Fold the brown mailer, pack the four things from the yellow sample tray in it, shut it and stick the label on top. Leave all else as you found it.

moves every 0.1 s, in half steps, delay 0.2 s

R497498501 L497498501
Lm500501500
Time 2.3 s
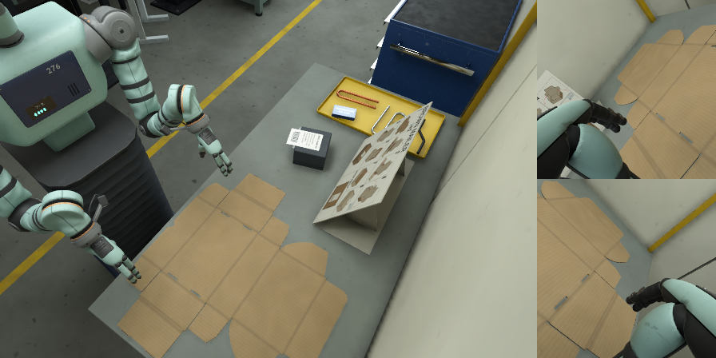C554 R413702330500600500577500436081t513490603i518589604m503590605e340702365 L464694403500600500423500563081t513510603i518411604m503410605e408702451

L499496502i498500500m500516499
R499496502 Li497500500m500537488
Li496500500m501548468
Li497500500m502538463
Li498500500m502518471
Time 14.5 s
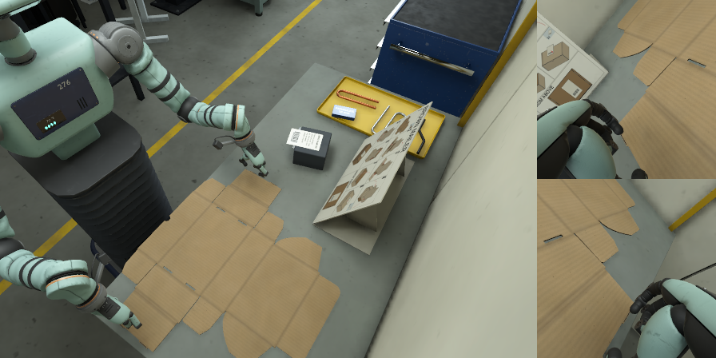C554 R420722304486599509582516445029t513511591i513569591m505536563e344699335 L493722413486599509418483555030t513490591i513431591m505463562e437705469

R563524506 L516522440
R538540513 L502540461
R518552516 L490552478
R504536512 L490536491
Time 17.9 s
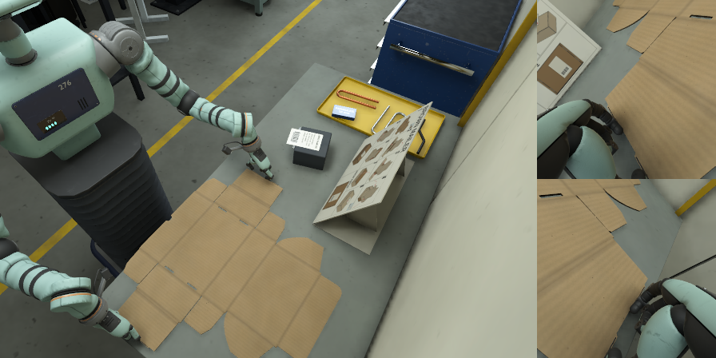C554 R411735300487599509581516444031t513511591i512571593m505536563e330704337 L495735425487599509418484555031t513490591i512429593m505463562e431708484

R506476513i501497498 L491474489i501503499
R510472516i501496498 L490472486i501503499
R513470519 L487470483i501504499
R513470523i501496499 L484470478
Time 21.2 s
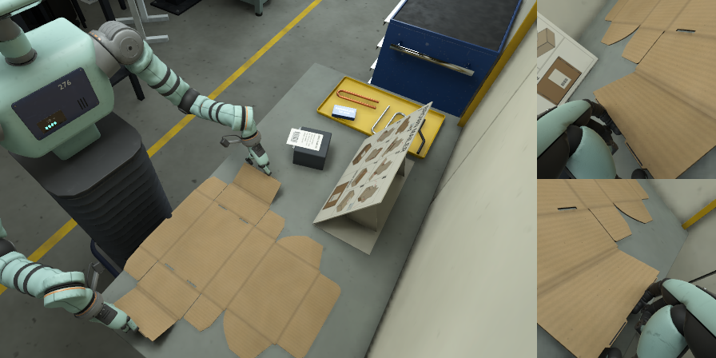C554 R408731306487599507586515452030t513511591i513569591m505536563e328704337 L492730427488599510424485563030t513490591i513431592m505463562e431708485

R492478529 L470480494
R501480528 L475480487
R510480528i501498500 L478480482
R516478528 L478478476i500502500
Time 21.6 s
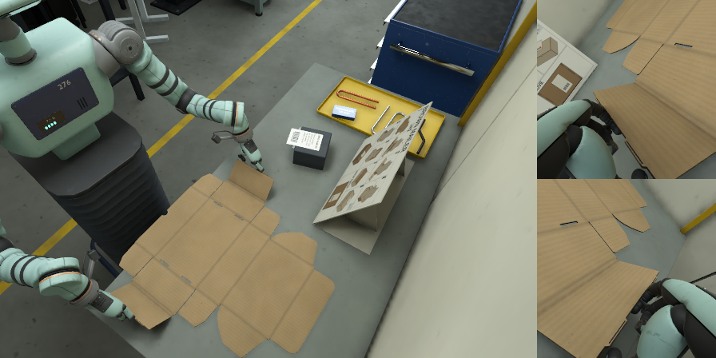C554 R407727310487599507586515452030t513511591i513569591m505536563e327705338 L487727426488599510424485564030t513490591i513431591m505463562e429709486

R518482529 L479480474i500502501
R518486529 L479484474500502500500
R514488528 L480488477
R510492520i500499500 L485492482
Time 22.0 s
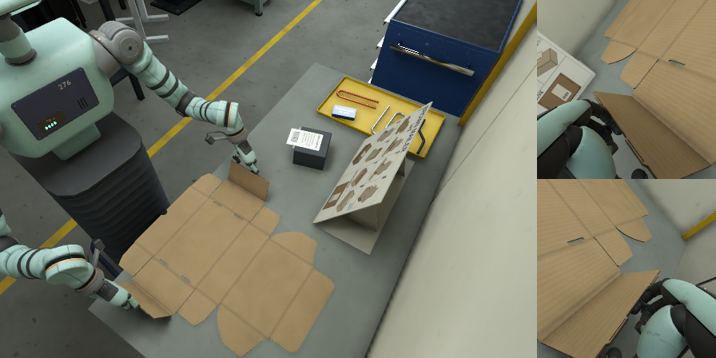C554 R411723317487599507587515452029t513511591i513568591m505536563e331705340 L482723420488599510425485564030t513490591i513432591m505463562e430709482

R498500499 L501500504
R482506479 L515508524
R475514468 L520514534e496498518
R473518466i500501500 L522516537
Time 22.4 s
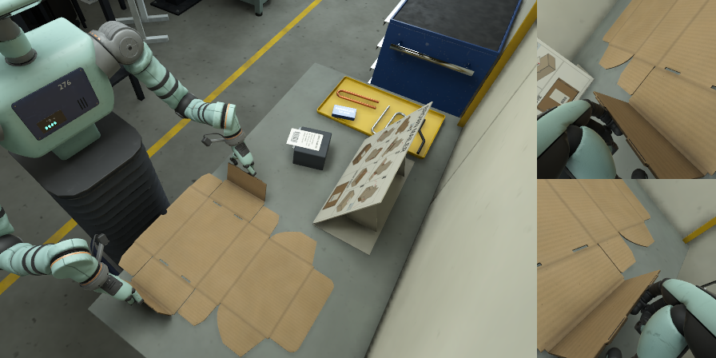C554 R411723316486599508587516453029t513511591i513568591m505536563e331705339 L483723421488599510425485564029t513490591i513432592m505463562e430709482

R474510464 L523510537i500499500
R476498465 L522498535
R494476481 L515478511
R520462496498502499500 L510464482500498500500
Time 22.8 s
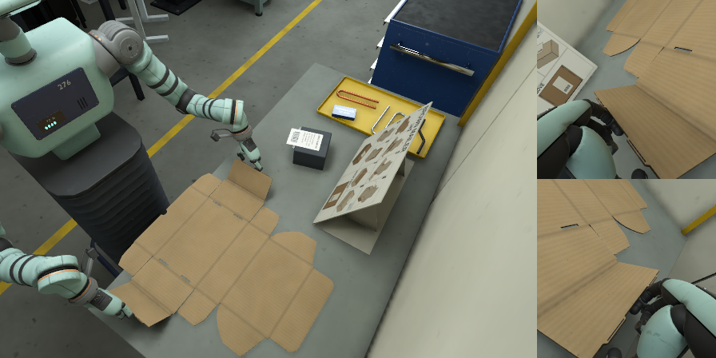C554 R405725308486599508587516453029t513511591i513568591m505536563e326704337 L489725429488599510425484564030t513490591i513432592m505463562e430708487

R559472499500506500500 L522472446500494500500
R590488494500510500500 L538488418500492500500
R605498495500510500500 L544496405500490500500
R602500496498510499500 L542500404501490498500
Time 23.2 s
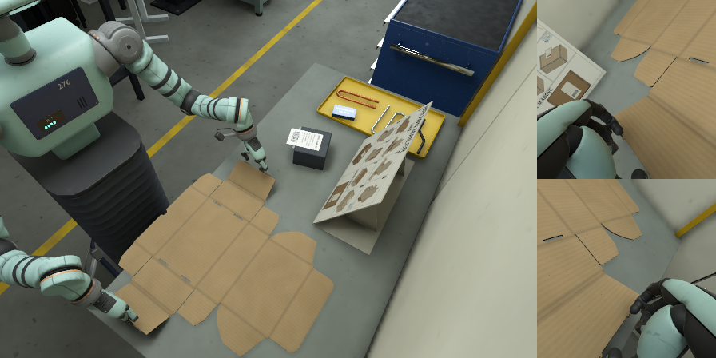C554 R417721307486599508585516449029t513511591i513568591m505536563e338700334 L494721418487599510423484562030t513490591i513432592m505463562e437705477

R584510501499508497500 L531510420501492498500
R563526506499506497500 L516524438499494497500
R538544513 L501544460
R518554516 L490556478
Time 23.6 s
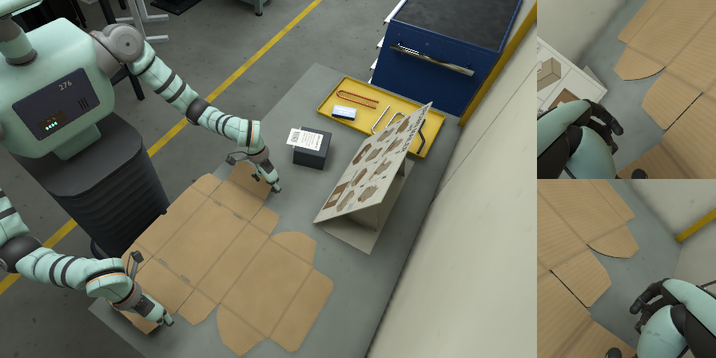C554 R436725306486599510581517444029t513511591i513568591m505536563e354694335 L501725400486599510419483556030t513490591i513432592m505463562e444700463

R505536510 L490536491
R501512504 L494512498
hold
hold
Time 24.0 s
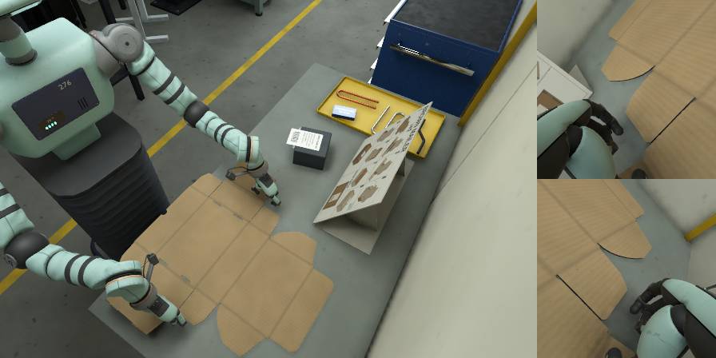C554 R439733308487599509581516444029t513511591i513568591m505536563e355695337 L500733397487599509419484556030t513490591i513432591m505463562e442702462

R502510501 L501510496
R506522500 L503522492
R506522502 L500524494
R501518503 L497520497
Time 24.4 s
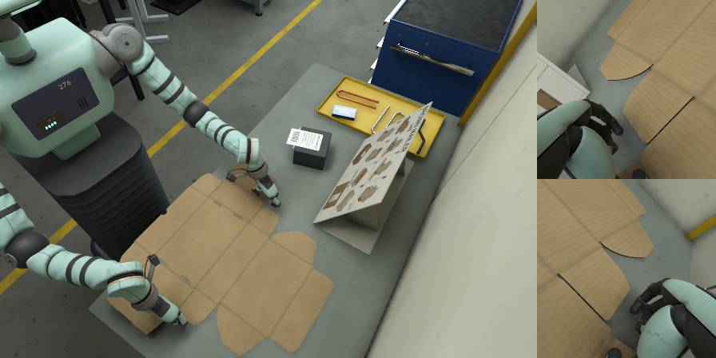C554 R440736308487599509581516444029t513511591i513568591m505536563e355695337 L501736396487599509419484556030t513490591i513432592m505463562e442702462

R501510504 L495510496
R501502509 L491502495
R504500512 L490500491
R505500510i500501501 L492500491i500499501
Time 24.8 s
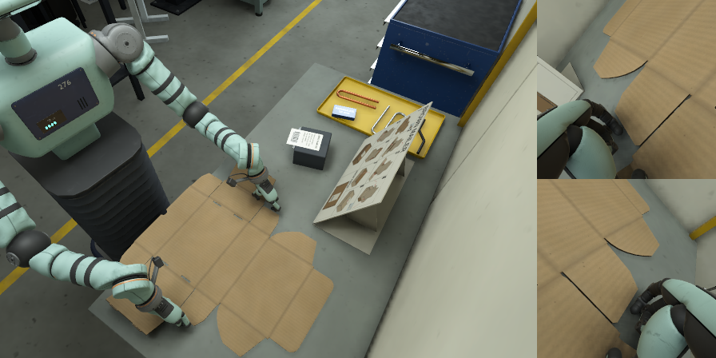C554 R441738309487599509581515444029t513511591i513568590m505536563e356695338 L500738395488599509419485556029t513490591i513432591m505463562e441702462

R504500508 L494500494
Li500498501
Ri500502501
Ri500502502
hold
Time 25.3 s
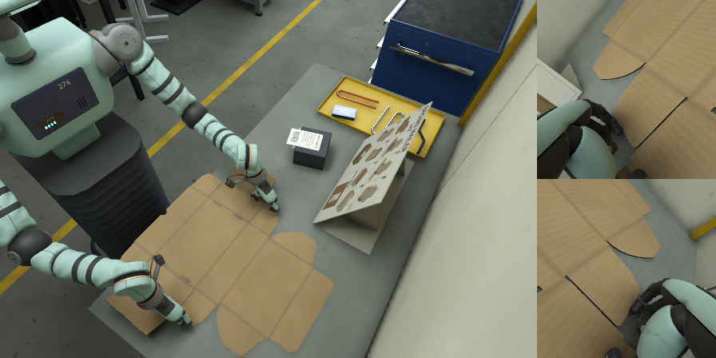C554 R441738310487599508581515443029t513511591i513568591m505536563e356695338 L500738395488599509418485555030t513490591i513432591m505463562e441702461

R504496508 L496494494i500498501
R504492508 L494488494
R504488508i500502501 L494486494
R502484507 L496482494
R503480509 L494478494
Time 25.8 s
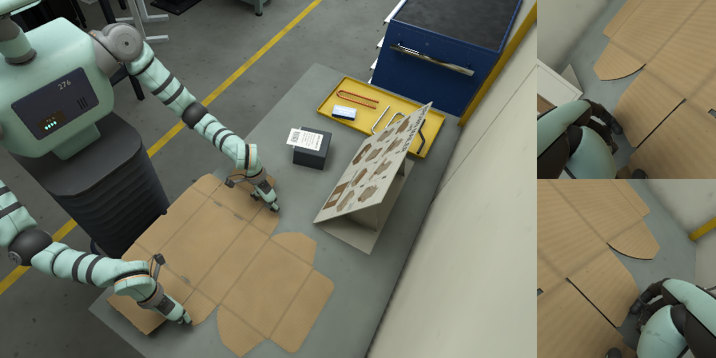C554 R442737310487599509581516443030t513511591i512570593m505536563e357695338 L499737394487599509418484556031t513490591i512429592m505463562e441702461

R503478511i501499499 L490476492i501502500
R504474514i501498499 L489474490
R507472517i501497498 L488472485i501503499
R511468523 L485468480i501504499
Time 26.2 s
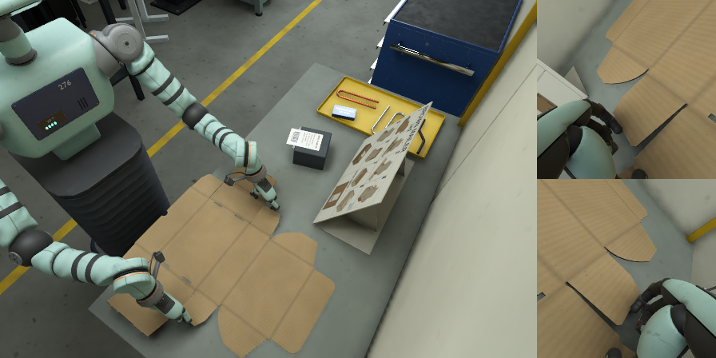C554 R442733310487599508581515443031t513511591i512572592m505536563e357694338 L499733394488599509418485555031t513490591i512429592m505463562e441702460

R516466527i501495499 L481466475i501504499
R519470532502492501500 L478470472499506502500i501504499
R520474536502488501500i501495500e517488499 L475476468499510502500i501504500
R521482539502486501500i501495501e511486491 L473482468499514502500i501504501
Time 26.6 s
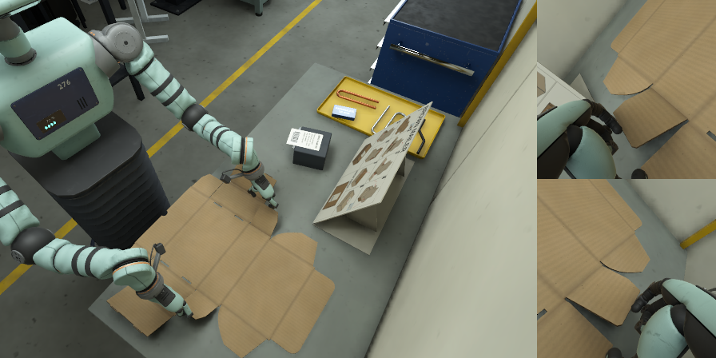C554 R445724314488599507581514444030t513511591i513571590m505536563e360693339 L497724389489599508418486556031t513490591i513430590m505463562e442700456

R521490539502484501500e510490495 L473488468499516502500i501504502
R519498538501482498500i501495503 L473496468500518500500
R520500536499484497500i500498502 L477498469499516497500i500500502
R518494533497486495500i500501500 L476494471495516496500i499498500
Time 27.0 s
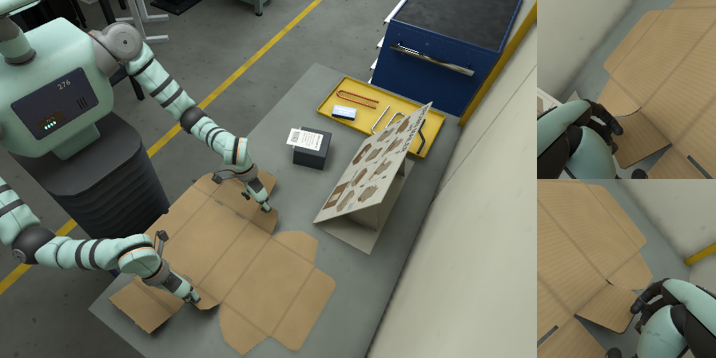C554 R450722321489599506587513453028t513511591i514566591m505536563e362691338 L492722382490599509425487564029t513490591i514434591m505463562e441700453

R516498533498486493500i499503500 L475498473496514494500
R517504531498486493500e505492497 L477504473496514494500
R516510527497486495500e502488488 L479510474495514496500i500499500
R515516524499486496500e503492492 L483516475495514496500
